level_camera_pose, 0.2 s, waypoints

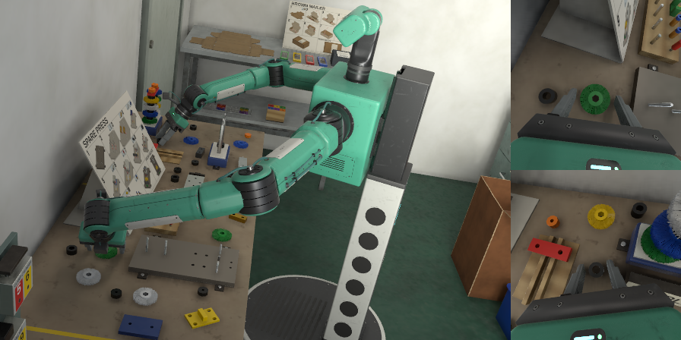R -212 955 2006, -53 82 -22, -37 1 93, 42. L -254 949 1285, -3 82 57, 100 0 5, 73. Base. Camera 1771, 7 46 89, 99 -15 0
R447739751447582478463501593042 L436737571497582557600500505073 B500500500

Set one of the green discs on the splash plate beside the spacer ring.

R447739751447582477463501593042 L436738572497582557600500505073
